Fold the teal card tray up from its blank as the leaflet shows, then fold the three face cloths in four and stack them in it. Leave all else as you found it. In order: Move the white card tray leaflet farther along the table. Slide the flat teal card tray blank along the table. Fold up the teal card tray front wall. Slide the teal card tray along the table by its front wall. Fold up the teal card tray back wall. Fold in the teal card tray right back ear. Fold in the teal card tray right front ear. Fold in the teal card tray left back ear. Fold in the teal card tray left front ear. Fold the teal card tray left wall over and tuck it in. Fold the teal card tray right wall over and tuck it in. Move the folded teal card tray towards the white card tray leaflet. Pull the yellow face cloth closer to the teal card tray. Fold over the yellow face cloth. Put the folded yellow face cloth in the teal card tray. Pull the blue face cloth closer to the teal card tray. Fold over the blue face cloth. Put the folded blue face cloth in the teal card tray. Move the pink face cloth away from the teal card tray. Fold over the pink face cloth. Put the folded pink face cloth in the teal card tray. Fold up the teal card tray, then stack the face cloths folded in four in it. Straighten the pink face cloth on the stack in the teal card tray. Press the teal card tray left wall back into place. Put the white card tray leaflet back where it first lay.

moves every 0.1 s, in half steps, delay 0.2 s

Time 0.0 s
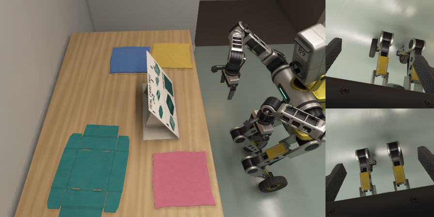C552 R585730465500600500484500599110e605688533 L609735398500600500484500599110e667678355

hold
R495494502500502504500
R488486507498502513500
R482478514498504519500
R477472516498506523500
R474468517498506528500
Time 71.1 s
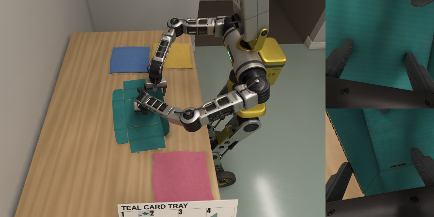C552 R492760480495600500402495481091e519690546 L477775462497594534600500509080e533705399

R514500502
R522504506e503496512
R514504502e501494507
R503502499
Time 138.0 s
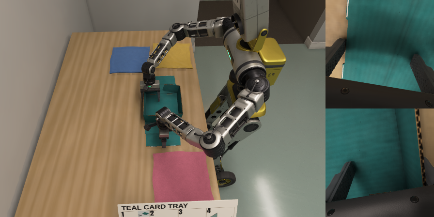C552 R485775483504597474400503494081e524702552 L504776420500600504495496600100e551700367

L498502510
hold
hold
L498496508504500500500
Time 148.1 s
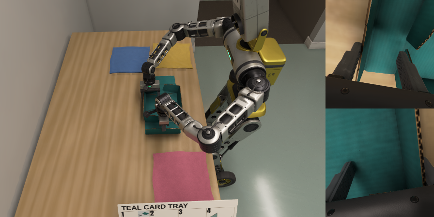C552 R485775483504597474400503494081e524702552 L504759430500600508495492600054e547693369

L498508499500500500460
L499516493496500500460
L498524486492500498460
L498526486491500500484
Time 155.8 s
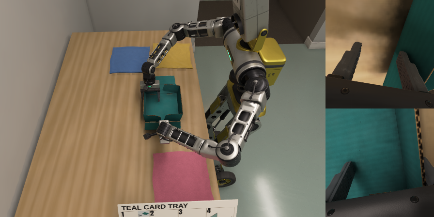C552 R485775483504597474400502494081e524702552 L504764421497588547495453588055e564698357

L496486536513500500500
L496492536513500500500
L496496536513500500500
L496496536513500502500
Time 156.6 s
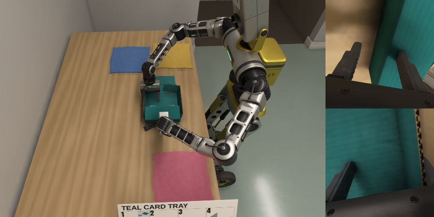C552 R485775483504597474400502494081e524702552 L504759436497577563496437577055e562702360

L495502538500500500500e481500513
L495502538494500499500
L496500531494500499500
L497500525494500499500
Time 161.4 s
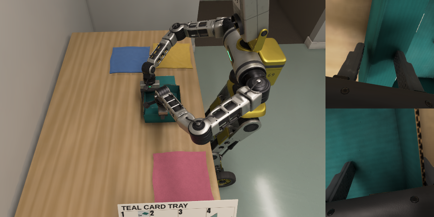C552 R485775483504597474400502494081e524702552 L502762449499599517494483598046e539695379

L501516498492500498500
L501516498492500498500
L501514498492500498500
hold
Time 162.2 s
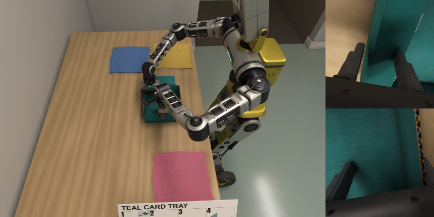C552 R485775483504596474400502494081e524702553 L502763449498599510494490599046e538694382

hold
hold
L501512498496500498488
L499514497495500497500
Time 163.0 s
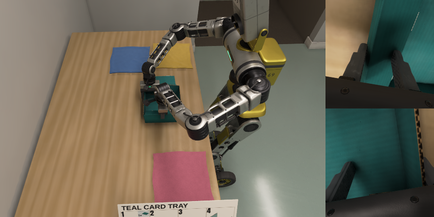C552 R485775483504596474400502494081e524702553 L502763449499600507495492600037e537694383

L500528491493498497500
R497524501 L501532489493498497500
L501532489492500498500
L502532487492500498500
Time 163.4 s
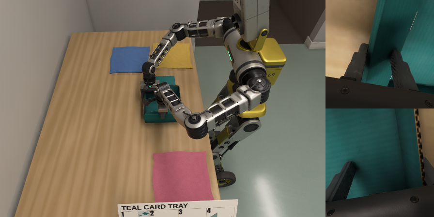C552 R485775483504596474400502494081e524702552 L502764449499600504494496600035e536695385

L502530487
hold
hold
hold
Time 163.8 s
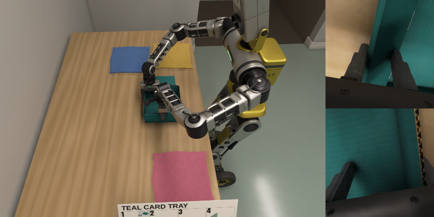C552 R485775483504596474400502494081e524702552 L502765449498600503495497600035e536695385

hold
hold
hold
hold
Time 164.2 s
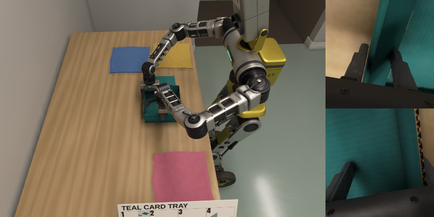C552 R485775483504596474400503494081e524702552 L502766448498600503495497600035e536695385

hold
hold
hold
hold
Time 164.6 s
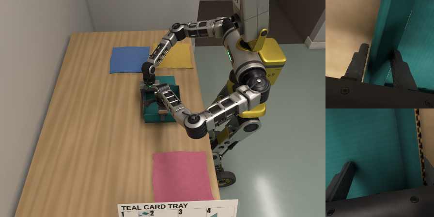C552 R485775483504596474400503494081e524702552 L502767448499600502494498600035e536695385

hold
L500510496497500496500
hold
hold
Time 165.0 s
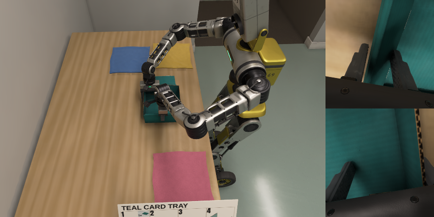C552 R485775483504596474400503494081e524702552 L503767448499600501494499600035e536696385

L500508496498500499485
L501510494
R499524502
L500510491
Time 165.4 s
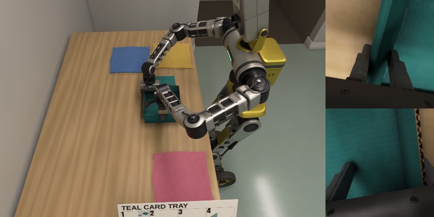C552 R485775483504596474400503494081e524702552 L503768448499600501495499600025e536696385

hold
L500508491
hold
hold
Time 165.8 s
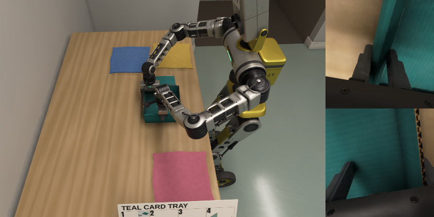C552 R485775483504596474400503494081e524702552 L503768447499600501495499600022e536696385

hold
hold
hold
hold
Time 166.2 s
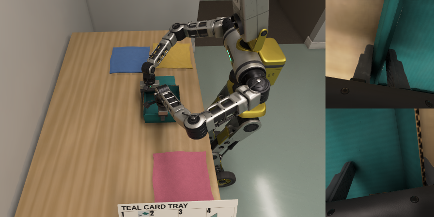C552 R485775483504596474400503494081e524702552 L503768447499600501495499600020e536696385

L500506496498500499479
L500508496
L501508494
L500508496
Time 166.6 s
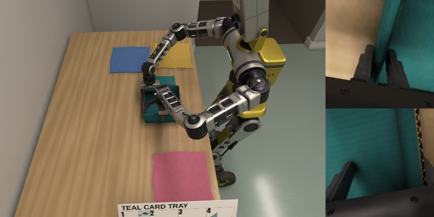C552 R485775483504596474400503494081e524702552 L503768447499600500495499600014e536696385

hold
hold
hold
hold
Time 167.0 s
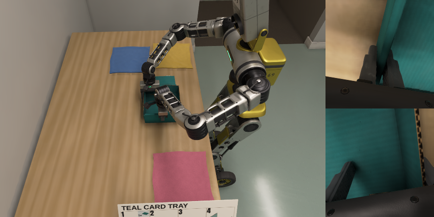C552 R485775483504596474400503494081e524702552 L503769446499600500495499600009e537696384

hold
L499506502501498498500
hold
hold
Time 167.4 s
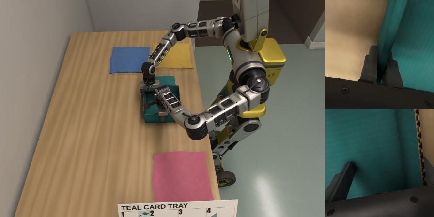C552 R485775483504596474400503494081e524702552 L503769446499600500495500600008e537696385

hold
hold
L499508502501500498506
L499510502
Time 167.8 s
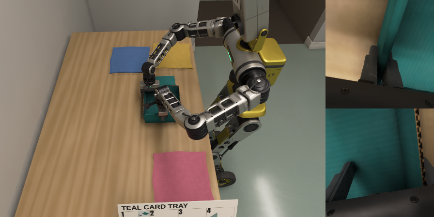C552 R485775483504596474400503494081e524702552 L503769446499600500495500600008e537696385

L499514502
L499518502
L499520502
L501524503
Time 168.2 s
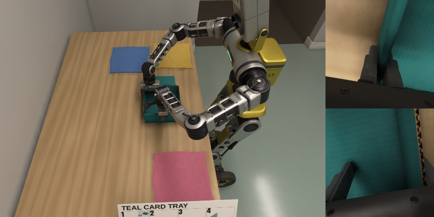C552 R485775483504596474400502494081e524702552 L503769446500600500495500600009e537696385

L501524503
L501524503
L501524503
L500522504
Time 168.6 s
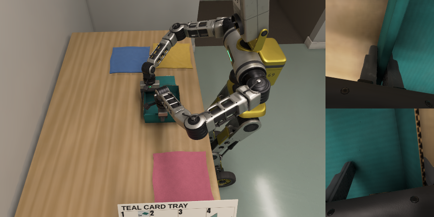C552 R485775483504596474400502494081e524702552 L503770446499600500495500600009e536697385

L501520503
hold
L501516503501498498500
hold
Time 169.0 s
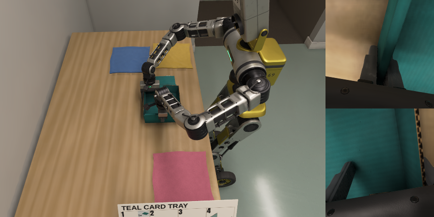C552 R485775483504596474400502494081e524702552 L503771446499600500495500600009e537698385

hold
L500514504501498498510
L500510504501500498508
L501504503
L500496500
R499522502
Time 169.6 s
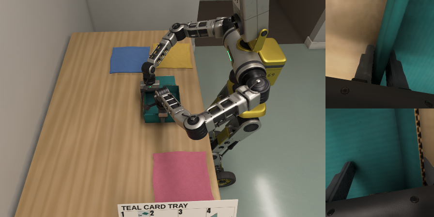C552 R485775483504596474400503494081e524702553 L503772447500600500495500600017e536698386

L496500498500498500500
L496500498
hold
hold
L498500499500500504500
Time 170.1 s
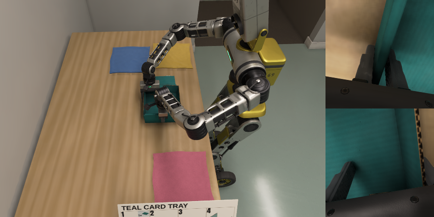C552 R485775483504596474400503494081e524702552 L503772447500600501494499600017e537698385

L498500499499500511500
L499502497499500515500
L499502497498500519500e503490488
L498500499498500523500
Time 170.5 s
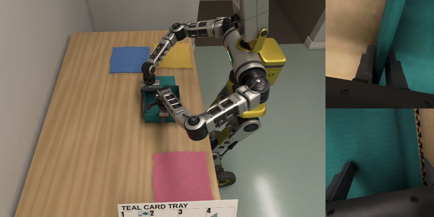C552 R485775483504596474400503494081e524702553 L503772447492600500494499600017e537698384

L498500499499500526500
L499500497499500526500
L499500497497500525500
L499500497497500525500
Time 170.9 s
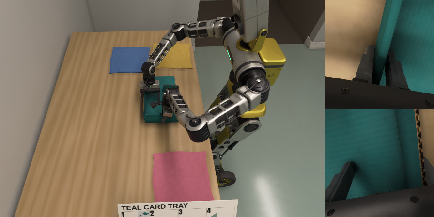C552 R485775483504596474400503494081e524702553 L503771446473596499494499600017e539697381

L499500497500500524500
L500498500501500522500
L500498500499500517500
L499500497498500513500
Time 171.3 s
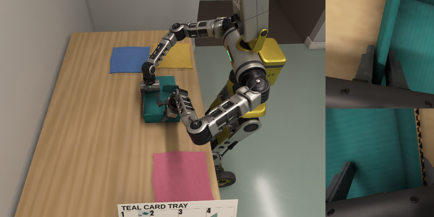C552 R485775483504596474400503494081e524702553 L503770446455589498494499600017e540699380

L498500499498500508500
hold
L498502499500500500500
L498502499500500500500
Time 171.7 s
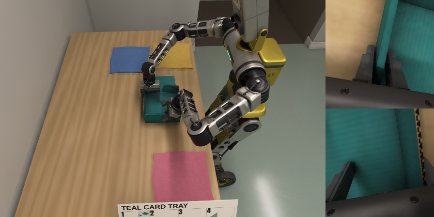C552 R485775483504596474400503494081e524702553 L503770446449586498494499600017e541700380

hold
L498502499500500500496
hold
L499504497
L499506497498500499496
L499508497
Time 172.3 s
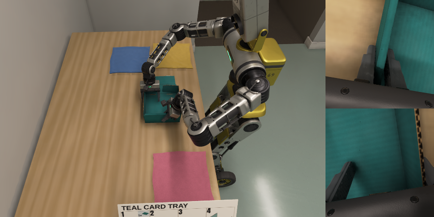C552 R485775483504596474400503494081e524702553 L503770446448586498494499600014e541701380

L498512499500500500497
L498516499
L498518499499500497497
L500520500
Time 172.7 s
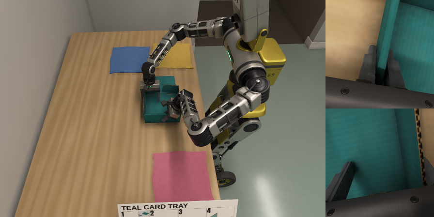C552 R485775483504596474400502494081e524702552 L503771446448585498494499600011e541701380

L499524502
L499524502e498506508
L499526502501500498497e498506508
L499530502
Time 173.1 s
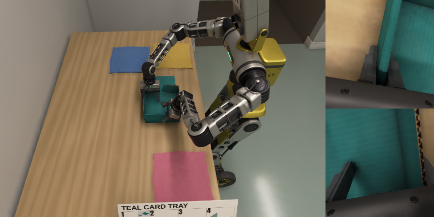C552 R485775483504596474400502494081e524702552 L503772446448585497495500600010e541701380

R499524502 L499534502
L499536502
L499538502
L499540502500500500500
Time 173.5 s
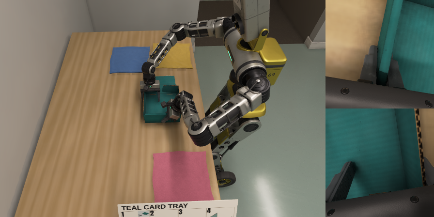C552 R485775483504596474400502494081e524702552 L503773446448586497494500600009e541701380

hold
hold
hold
hold
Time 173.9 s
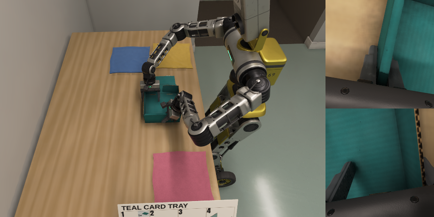C552 R485775483504596474400502494081e524702552 L503773446449586497494500600010e541702380

hold
L499534502501500503495
hold
hold
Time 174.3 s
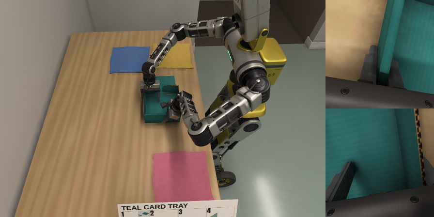C552 R485775483504596474400502494080e524702552 L503773446450586497494500600009e541702380

hold
hold
hold
hold
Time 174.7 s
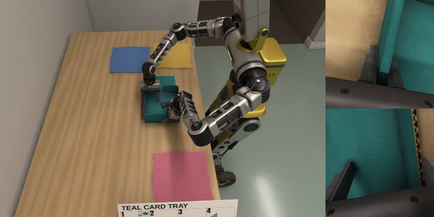C552 R485775483503596474400502494080e524702552 L503773446450586497494500600009e541702380

L498532499496500503500
L498530495495500502500
L500530491
L499530488
L499534488
L499536488
L499538488
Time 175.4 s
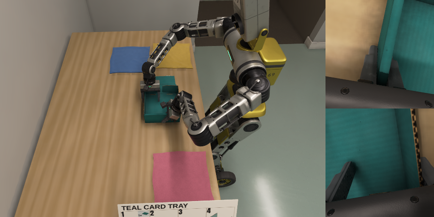C552 R485775483503596473400502494080e524702553 L503773446450586497495500600009e541702380

L499542488
hold
hold
hold
L500542487496498503508
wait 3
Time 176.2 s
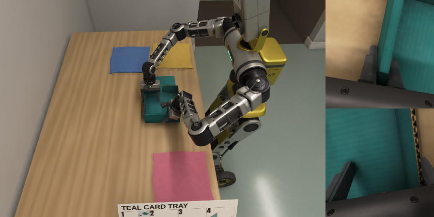C552 R485775483503596473400502494080e524702552 L503774446450587497495500600010e541702380

hold
hold
hold
hold
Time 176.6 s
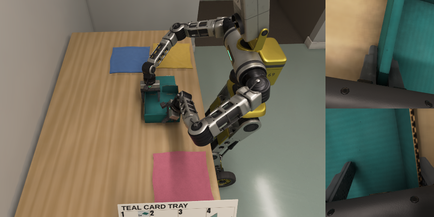C552 R485775483503596473400502494080e524702552 L503774446451587497495500600009e541702380

hold
L498532490497498505510
L497524492500498504500
L497514496
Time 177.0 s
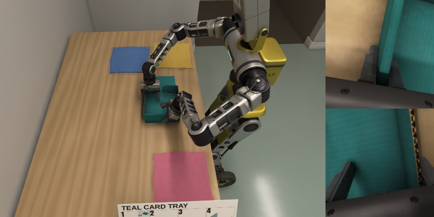C552 R485775483503596473400502494080e524702552 L503774446451587497495500600011e541702380

L496504500
L496498503
L496494505e496494503
L497496505
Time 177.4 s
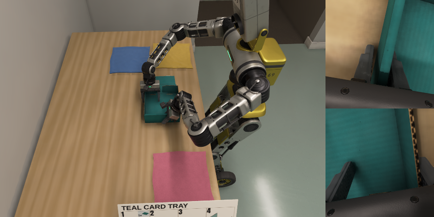C552 R485775483504596474400502494081e524702553 L503773445451587497494500600019e541702380

L498498504501502503500
hold
hold
L497494501501500494500
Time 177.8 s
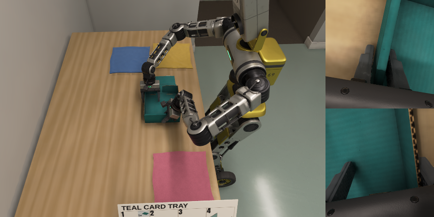C552 R485775483504596474400502494081e524702552 L503772446449586497494500600019e541701380

L496484500502500487500
L496474500500500480500
L498468499501500474500
L498466499500500471500
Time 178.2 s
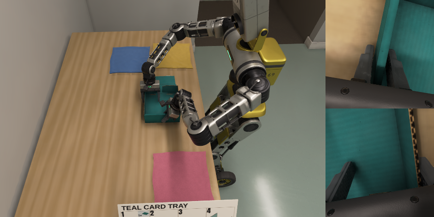C552 R485775483504596474400502494081e524702552 L503769446454589498495499600019e540697380

L498470499500500471500
L501472503500500471500
R499524502 L502474501500500471500
L502478501502500472500
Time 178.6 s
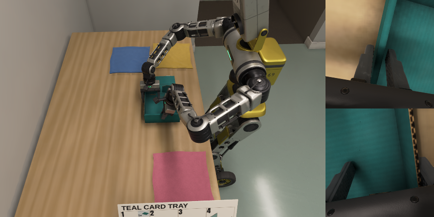C552 R485775483504596474400502494081e524702552 L503762446474597499495500600019e538692380

L502480501502500472500
L501484503501500478500
L501490503501500485500e494492508
L500496500500500491500e495492506
